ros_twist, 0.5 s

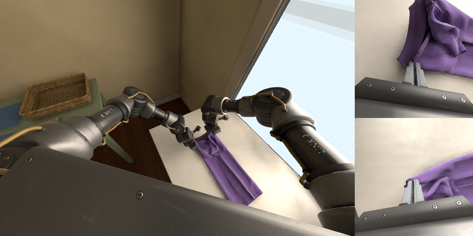R 555 -113 84, 16 -25 -95, -76 -65 5, 4. L 464 -15 29, 24 -35 -90, -76 -65 5, 5. Base. Head 14 54. Camera 121 19 784, 56 14 -81, 25 -97 0

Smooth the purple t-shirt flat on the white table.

right_twist: {linear: {x: 0.028, y: -0.001, z: -0.055}, angular: {x: 0.31, y: 0.24, z: -0.01}}
right_gripper: {position: 0.005}
left_twist: {linear: {x: 0.019, y: 0.005, z: -0.001}, angular: {x: 0.33, y: 0.23, z: 0.00}}
left_gripper: {position: 0.005}
cmd_vel: {linear: {x: 0.000, y: 0.000}, angular: {z: 0.000}}
head: {pan: 0.00, tilt: 0.00}
